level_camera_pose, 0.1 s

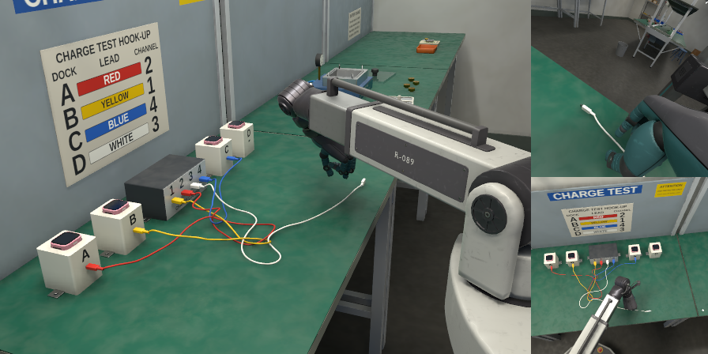R 164 526 1230, -4 97 26, 95 11 -28, 8, tips 15 29 122, 15 66 123, 6 37 87, -9 31 78, -18 32 70. Base. Camera 590, -1 40 92, 100 3 0
R541632557496597526595511472008t500500500i500500500m500500500r500500500l500500500 B500500500

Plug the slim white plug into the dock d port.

R549633562511594533593502464007r499500499l501500500
